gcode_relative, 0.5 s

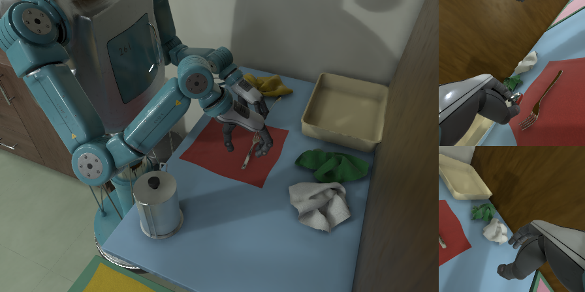R 511 -171 1032, 0 0 -100, 96 26 0, 49, tips 15 15 124, 21 79 125, 4 79 125. L 459 123 875, 29 -2 -96, -91 31 -28, 0, tips 17 -42 121, 20 -56 124, 4 -57 124. Base. Camera 661 -713 1582, -26 67 -70, 93 37 0

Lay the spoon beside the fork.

T1 G91 G1 X0.0 Y0.0 Z0.0 A0.0 B0.0 C0.0 S48.9
T2 G91 G1 X-2.0 Y-62.0 Z-9.8 A-1.3 B-6.9 C6.7 S0.0
